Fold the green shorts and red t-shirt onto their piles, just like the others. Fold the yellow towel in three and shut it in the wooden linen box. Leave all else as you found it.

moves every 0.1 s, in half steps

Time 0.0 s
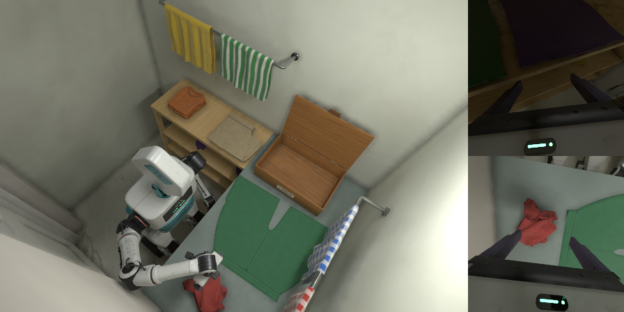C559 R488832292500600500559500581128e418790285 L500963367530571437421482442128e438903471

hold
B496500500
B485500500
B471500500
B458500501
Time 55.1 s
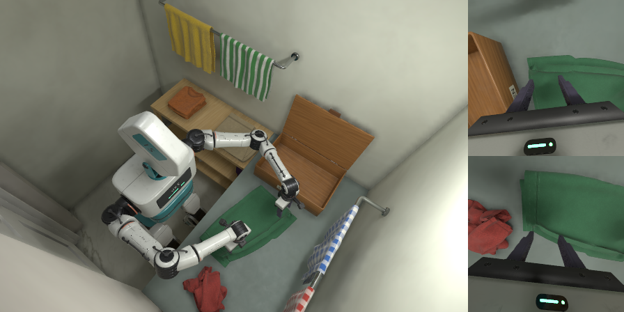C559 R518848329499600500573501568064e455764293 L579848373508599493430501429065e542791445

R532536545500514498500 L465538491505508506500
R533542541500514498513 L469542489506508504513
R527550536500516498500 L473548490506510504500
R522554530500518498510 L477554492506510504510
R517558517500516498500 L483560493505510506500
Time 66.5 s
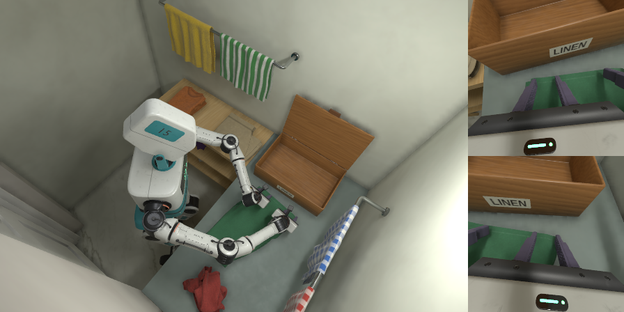C559 R596870376544577547573500432048e506791309 L563870407544577547573500431049e507799443

R498504500 L500502500
R498506498 L498506498
R498510496 L498510498
R498512496502500500500 L498512498498498498500
R498512498 L498510498
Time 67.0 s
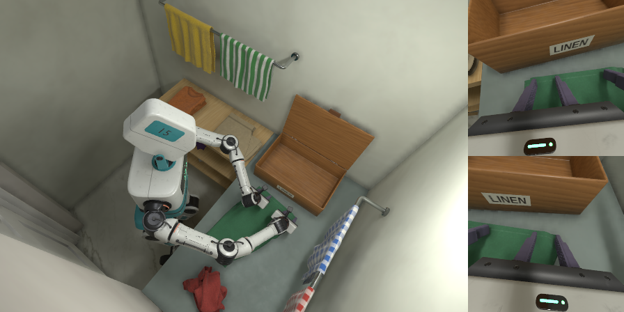C559 R595872375544576547573500432048e505792309 L563872407544577547573499432049e506800443

R498508498 L498508498500500500500
hold
L500502498
hold
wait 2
R500502502 L500502502
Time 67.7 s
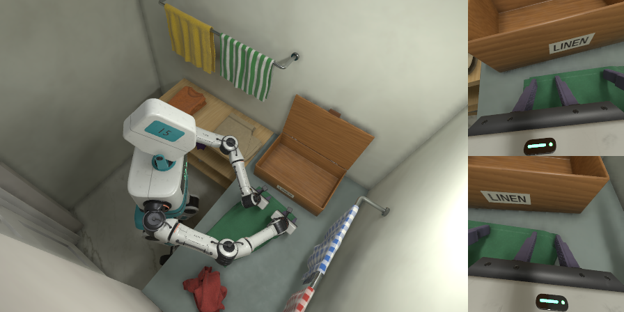C559 R595873375544576547573500432048e505793309 L562873407544577547573500432049e506801442

R502502502 L502504502
L502504502
R502502500 L502502502
R502504500 L502502502
R502504502 L502504502
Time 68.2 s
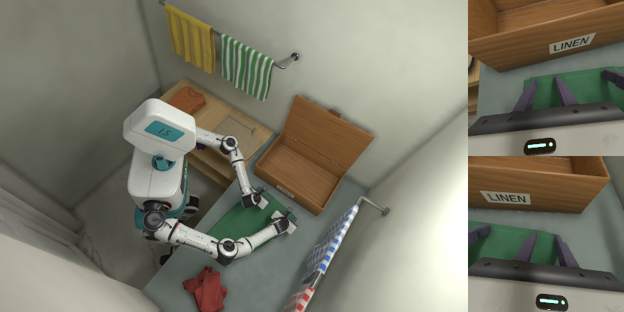C559 R596873376544576547573500432048e505794309 L563873407544577547573500432049e506801443

R502504502 L502504502
L502504502
R500504502
R502504502 L502504502
hold
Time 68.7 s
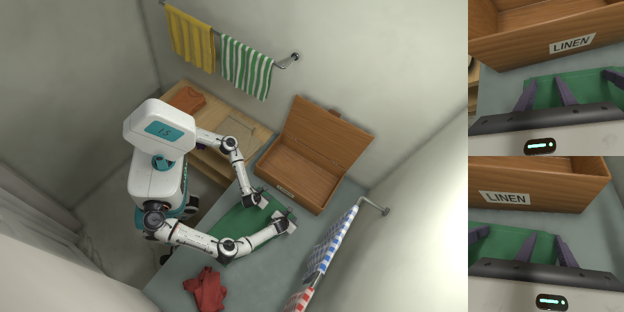C559 R596874376544576547573500432048e505794310 L563873407544577547573500432049e506801443

hold
R500504502 L502504502
R502504502
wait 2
R500504500
hold
L502506502
R502506502
hold
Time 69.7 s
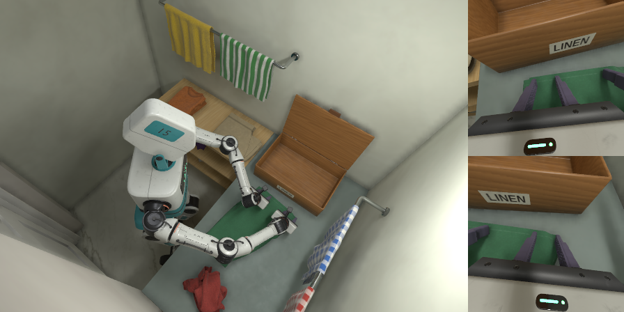C559 R596874376544576547573500432048e506795311 L563873407544577547573499432049e506801443

hold
hold
R502508502 L504506502
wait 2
L502506502
hold
R502508500500500500494 L502508504500500500494
hold
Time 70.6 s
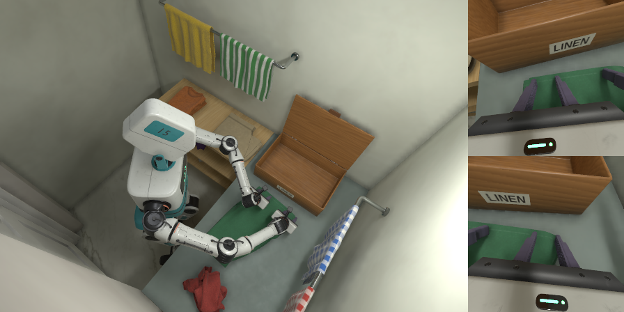C559 R596874376544576548573500432048e506795311 L563874407544576547573499432049e506801443

R502508502
hold
L502508502
hold
R502510500500502502496 L502508502500500502496
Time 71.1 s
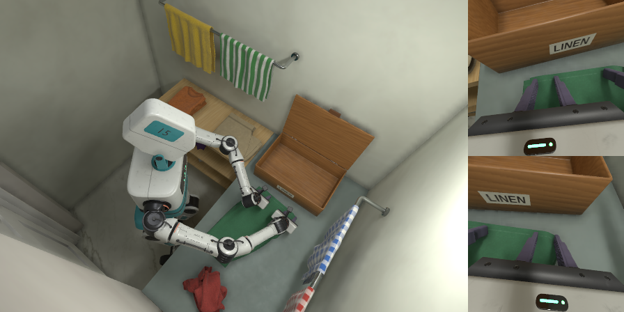C559 R597874377544576548573500432039e506795311 L563874408544576547573499432040e506802443

hold
R500510500498500502494 L502508502500500500494
hold
R500510498500500500495 L502508502498500502495
hold
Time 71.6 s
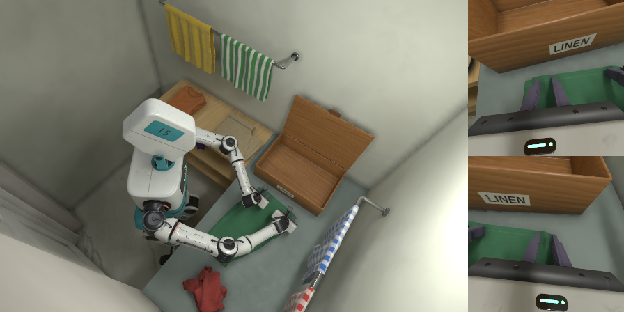C559 R597874377545576547573500431029e506795311 L563874408544576547573499432030e506802443

R500510500500500502495 L502510502500500500495
hold
R500512500
hold
R500512500498500502495 L502510502500500502495
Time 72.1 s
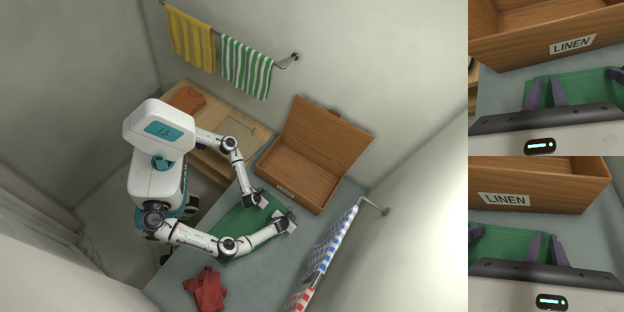C559 R597874377545576548573500431025e506795311 L563874408545576547573499432025e506802443

hold
R500512500500500502495 L502510502498500502495
hold
R500512500
hold
R500514500498500502492 L500510502500500502492
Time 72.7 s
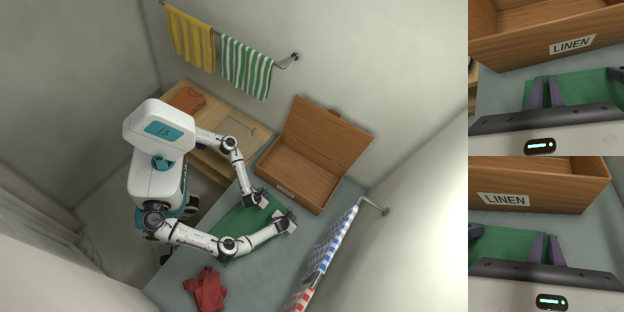C559 R597874377545576547572501431016e506795312 L564874408545577546573499432017e506802443

R500514500498500500492 L502510504500500502492
L500510506502500502495
R500512498 L500512506502500502495
hold
R502512496498500502500
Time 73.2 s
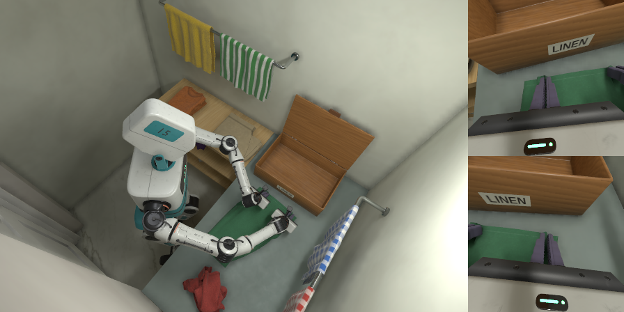C559 R597874378545576548573500431008e506795311 L564874407545576546572499431005e506802443

hold
L497512508500498502490
hold
hold
L499512508502498504500
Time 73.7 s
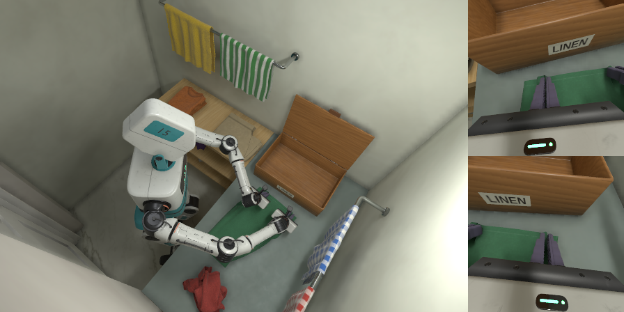C559 R597874378544576548573500432008e506795312 L564874407546576546572498431004e506802443

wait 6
L499514508
hold
L497512508
hold
hold
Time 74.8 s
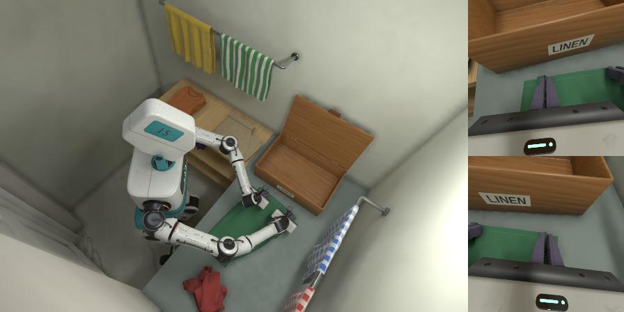C559 R597874378544576548573500431008e506795312 L564874407545576546573498431004e506802443

hold
L499514508
hold
R502512494 L497512508
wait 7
L499514508
hold
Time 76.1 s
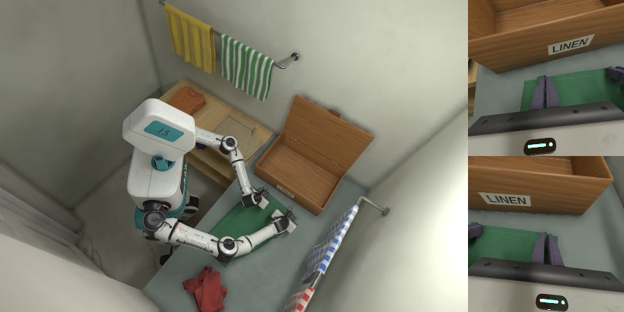C559 R597874377544576548573500432008e506795312 L564874407545576546573498431004e506802443

R502512496 L497512508
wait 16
R502510494 L497510508
R500506494 L496506506
R497498490 L492498503502498504500
R495488486498500502500 L488490501
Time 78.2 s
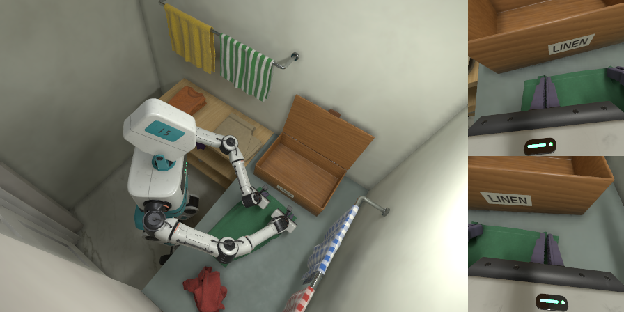C559 R595873377544576548573501432008e506794311 L563873407545577546573499431004e506801443

R491476481496502502500 L486478497504498504500
R492466479496502502500 L483470493502498504500
R490464475496502502500 L479468488500498506500
R488466473494502503500 L479470486497500508500
R488466473494502503500 L479472484497500508500
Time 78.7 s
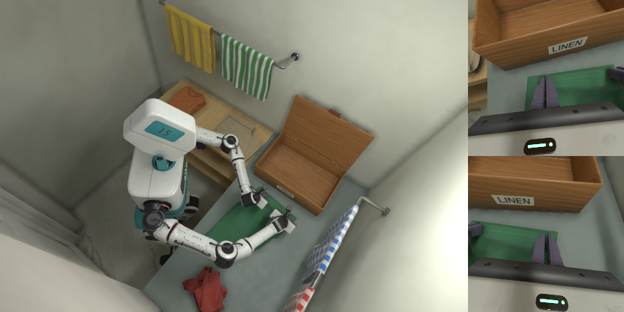C559 R591865373541579545573501431007e505786305 L559865403542579544572500431004e507798443

R488468473494500503500 L479472486498498506500
R490474475494500503500 L481476486498498506500
R492480477496502504500 L483482489498498506500
R497486482496502502500 L487488493
R501492486 L492492497
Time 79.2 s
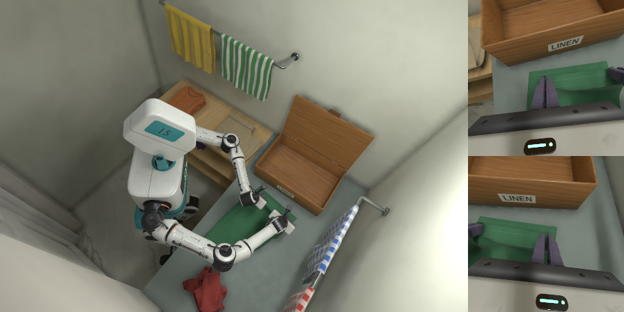C559 R588860369538582542573501432007e503780301 L556860399539582542573500432004e507796442

R503494490 L494498502
hold
hold
hold
R505494490498502500500 L494498500500500504500
R501488488496502500500 L490492495498500506500
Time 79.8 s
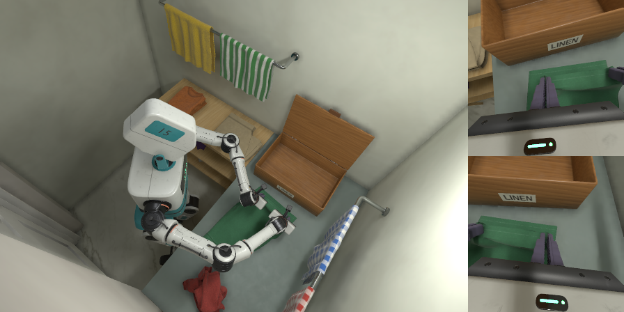C559 R587859368537583541573501431007e503779301 L555859398538583541573500431004e507796442

R493480481492502501500 L487484491496500506500
R486474475490502505500 L479476484493500509500
R478464470487502509500 L474468476491498513500e502480496
R473460464485500511495 L469464467489498515500e502468494
R469458461483500513500 L465462463487500515500e502464494
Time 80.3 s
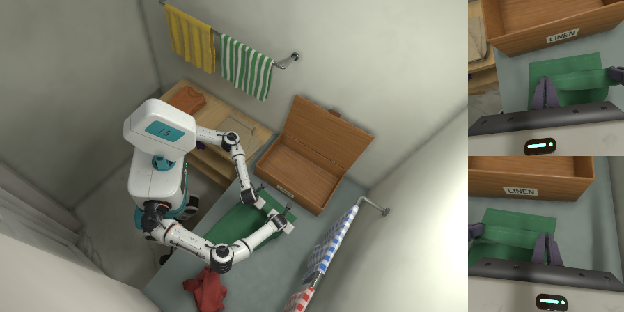C559 R581851362531589532573500431007e501771299 L549852391530590533573501432004e508791442

R467458459483502515500 L463460461485500515500e502460498
R465460459481502516500 L461460461482500519500e502460500
R466460455478502518500 L459460461480500520500e502474500
R464458455478500518500 L459460461480500520500e502478500
R464458455480500518500e496486504 L459462461480500520500e500470498
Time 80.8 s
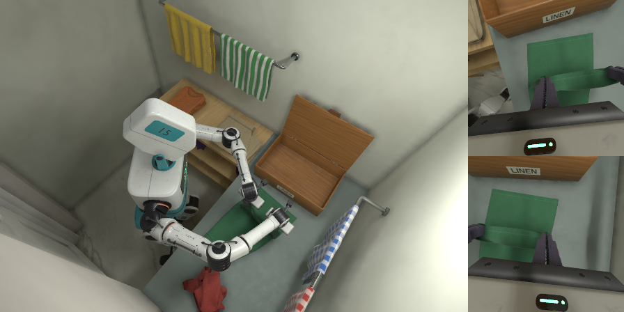C559 R570841351516598516573499431003e499761299 L539841380515598516573500431004e508783441

R462462453478502520500e495470514 L457464456480500522500e500476498
R460466451476502520500 L455468456480500522500
R460478453476500522500 L455480456478500522500
R460494453476500522500 L456494454476500524500
R460510451474500522500 L457510456476500524500
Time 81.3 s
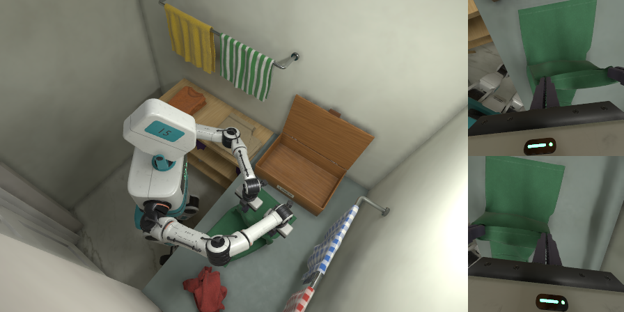C559 R559836339496600495572499431003e499756302 L528836368495600495573500432004e508782441

R462518453474500522500 L457520458476500524500
R462528455474500524500 L457530458476500524500
R464534455474502522500 L459536459478500522500
R463538457476502522500e517532517 L459540461478500522500
R465540457476500522500e519540518 L459540461476500524500
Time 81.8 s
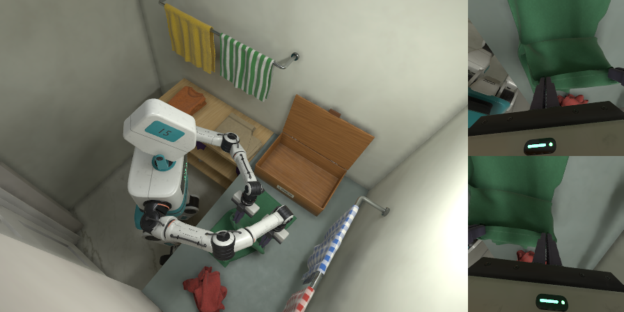C559 R549844328477594475572500431003e502760308 L518844357477594476573501432004e507795442

R465542457476500520500 L461542463476500522500
R467540459476500520500 L461542463478500522500
R467540459478500518500 L461540463480500520500
R467540459481500516500 L463542465480500518500
R469542461481500516500 L465544467483502517500
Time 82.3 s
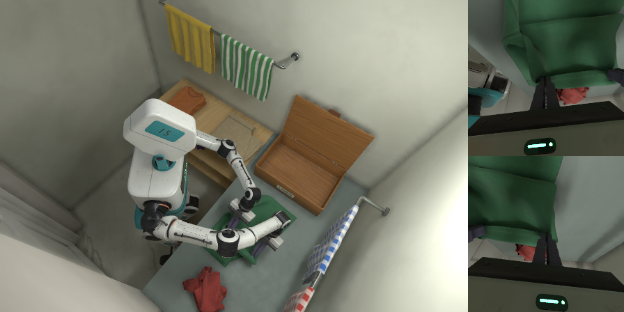C559 R540855318460582458572500431003e506770312 L508855347460581458573501432004e503810443

R471544464483500515500 L465544467483502517500
R473544466483498515500 L466544469485500515500
R475542468483498515500 L468544471485500515500
R480536472485500511500 L474538476487500513500
R486528477489500507500 L479530482489500511500
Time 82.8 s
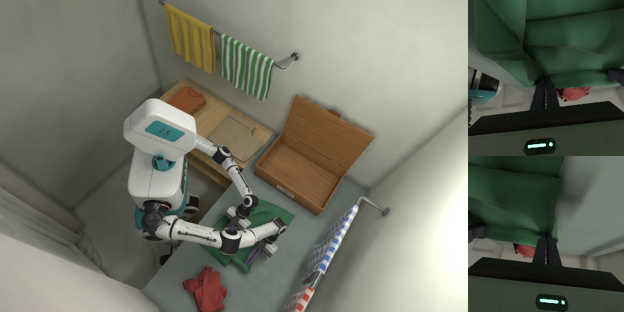C559 R532867309449568447572499431003e508782317 L501867339450568447573501432004e497821440

R491520483494498505500e498528500 L483520489493502507500
R495512490494498503500e498522500 L489514493496502504500
R499506492e500512500
R502500496498500500500 Le504496502
R502498496
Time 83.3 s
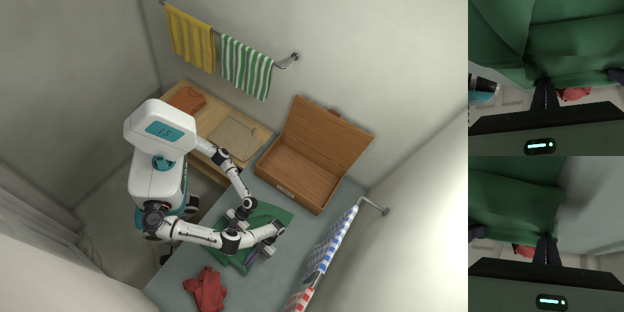C559 R530870308447564444572499431003e508787317 L499870337448564444573501432004e495824439

hold
hold
R502498496500500498537 L496500502500502500537
hold
hold
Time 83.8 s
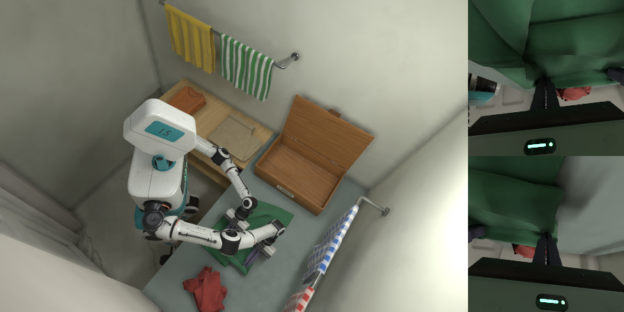C559 R530870307447565445572499431003e508786317 L499870337448564444573500432004e495823439

hold
hold
R502500500
hold
hold
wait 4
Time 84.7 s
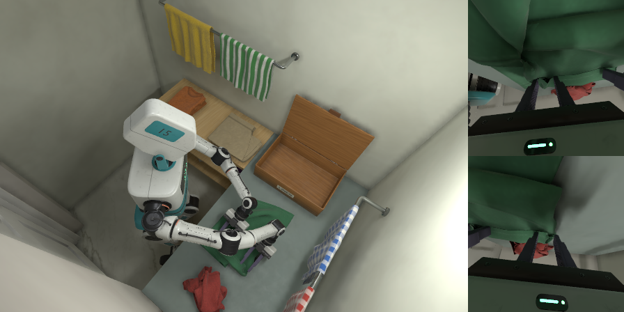C559 R531870307448565445572499431040e508786317 L498870337447564444573501431041e495823439

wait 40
R494500496 L497500494
R489498491500498502500 L491500487
R481496482 L484496479
R476490478504498498500 L480490474502498496500
R478474480513500491500 L482474478511498489500
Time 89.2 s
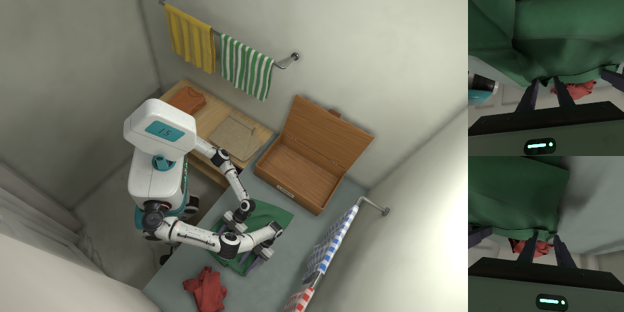C559 R527869304448565444573500432040e507783311 L495869333448565445573500432041e495823436

R485458487519500484500 L487456485520500482500
R493448493522500480500 L493448491522502478500
R496448498524502478500 L496448498522500478500
R504458504524502478500 L502460506522502478500
R511472509522502480500 L507472513522504478500
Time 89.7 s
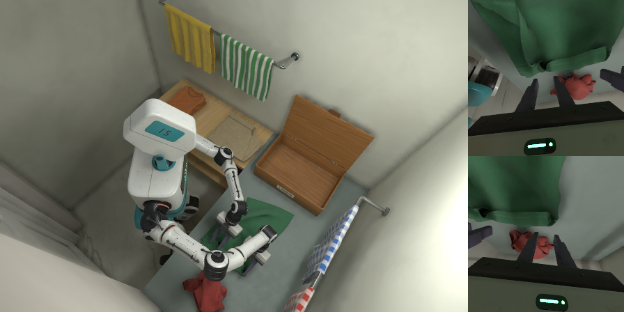C559 R525856302463584460573499432040e495767290 L494857331463584460573499431041e500809431

R519480516522502480500 L512480521522504478500
R526482522522502478500 L516482529522504478500
R532482527522502478500 L519480536522504478500
R539482533524502480500 L524482544522504478500
R549484540524502480500 L530484555522506476500e511454507
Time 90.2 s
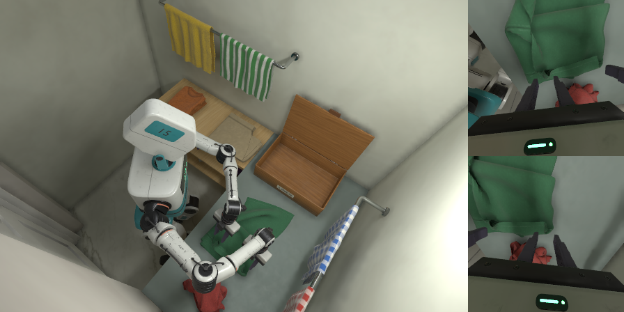C559 R531851308480595477572499431040e487764281 L498851338479595478570499429041e503797427

R555486545522502478500 L535486561522506476500e513454515
R558486549522502478500 L539486565522504478500
R562488551520502480500 L538486569520504480500
R564490553520500482500 L540488572520504482500
R564490553518500481500e513500513 L540492570517504483500
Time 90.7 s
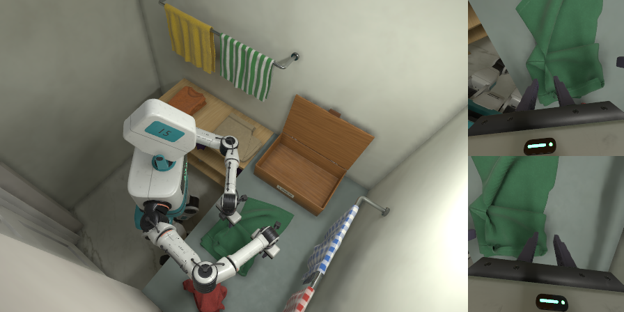C559 R547848321499600498571500429040e488765282 L507848356500600497567498425041e506787433

R562492551518502481500e515500515 L539494567515504483500
R562494551515502483500 L540494570515502483500
R562496551515502485500 L540494570515502485500
R562496553515500485500 L541494568515502485500
R560496551513500485500 L539496565515502487500
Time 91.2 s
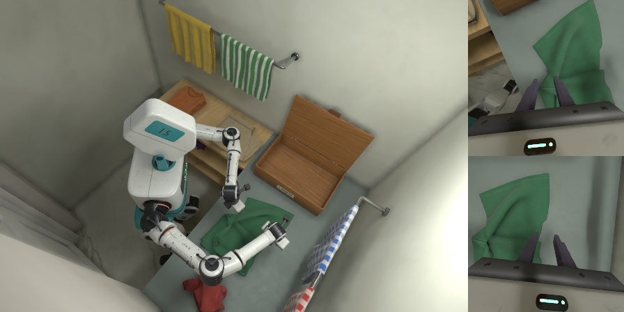C559 R566846337515598515570500428040e493767288 L520846377517598513564499423041e509783444

R558496547511502485500 L537498563513502489500e505484539
R549498540511502489500 L532498555509502489500e503472536
R539498533509500491500 L525498542509502491500e500462524
R526500522 L516500529e499474512
R515500513504500496500 L511498517504500498500e499490508
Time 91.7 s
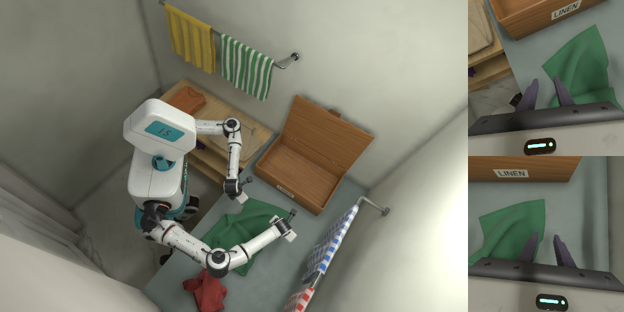C559 R578845347523595522569500428040e498770294 L527845391526594521563500422041e509776451

R507498507 L505498508
R502500500500500498500
hold
hold
R494500498 L502502500500498500500
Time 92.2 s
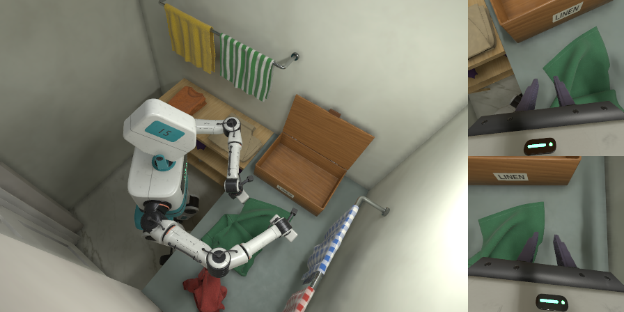C559 R579845348524594523569500428040e499770295 L528845392526594522563501422041e509776452

R486500495 L506504502498496500500
R477500488 L512506503498492500500
R467502483 L518508505498488500500
R455506480502498500500 L523514508498484502500
R446508476502498500503 L529518510498480502503
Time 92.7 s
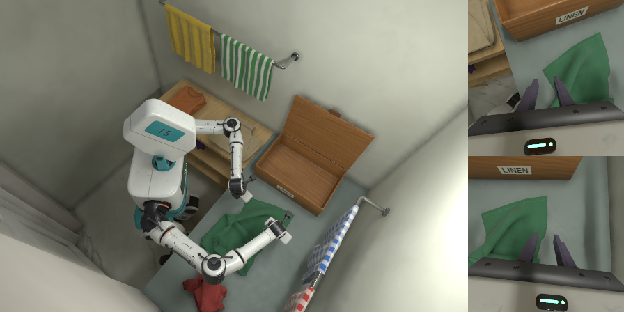C559 R571846345525594524570500428040e493769287 L532847393524595523570500429041e509777452

R442512473502498498500 L531522509498478502500
R442516475502498498505e456496454 L529524508496476502505
R442520475500496500500 L527530508496474502500
R444524477500496500500 L527534508496472502500
R446530478 L526536506496472502500
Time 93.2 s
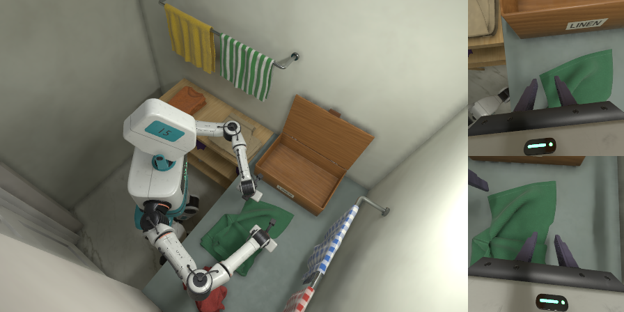C559 R556850337526593525571499430045e481770274 L540855396515596524585500447046e509783451

R447534480502498500500 L524538506496470502503
R451538482502498500500 L518542505496474502500
R457544484502498500503 L514544503498480500500
R465548489 L512546501498488500500
R473554492 L510544501
